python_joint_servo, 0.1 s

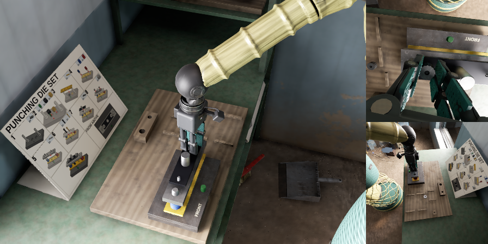R joints 158 20 28 113 -31 -59 46, 630 -130 181, 0 1 -100, 13 99 1, 24. Torso joints 494. Camera 354 597 1080, 27 -64 -72, -93 -37 -1
arm.servo_j([2.765, 0.345, 0.481, 1.975, -0.545, -1.033, 0.797])
arm.gripper.move(0.024)
torso.move(0.494)

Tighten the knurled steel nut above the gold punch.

arm.servo_j([2.812, 0.246, 0.387, 1.976, -0.417, -0.977, 1.115])
arm.gripper.move(0.014)
